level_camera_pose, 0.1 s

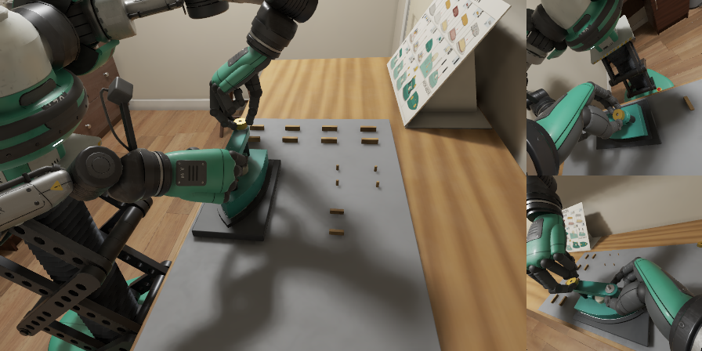R -86 322 469, 15 58 80, 98 -1 -18, 13, tips 16 27 124, 16 64 125, 7 45 63, -10 43 56, -22 42 51. L -70 298 573, 1 100 -1, 100 -1 9, 16, tips 14 -30 124, 24 -62 126, 6 -60 125, -10 -43 56, -22 -41 51. Base. Camera 442, -5 60 80, 100 9 0
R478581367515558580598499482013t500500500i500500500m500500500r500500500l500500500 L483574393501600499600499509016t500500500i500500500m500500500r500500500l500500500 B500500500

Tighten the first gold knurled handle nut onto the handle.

R478580367515558580598499483000t501521493i503480493r499500501 L482574393501600500592499460001t504490498i498511496m500504498r500501500
